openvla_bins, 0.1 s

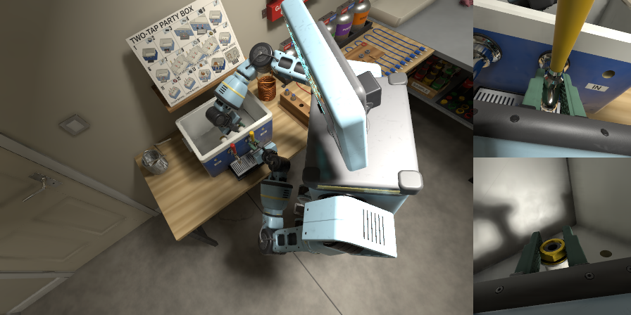R 19 -155 1144, 54 13 83, 65 -70 -31, 30. L 81 -69 1069, -47 -47 75, 82 -55 16, 23. Base. Camera 1079, -16 -46 -87

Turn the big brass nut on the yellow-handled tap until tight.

130 128 129 127 128 128 0 128 128 128 128 128 128 0 128 128 128
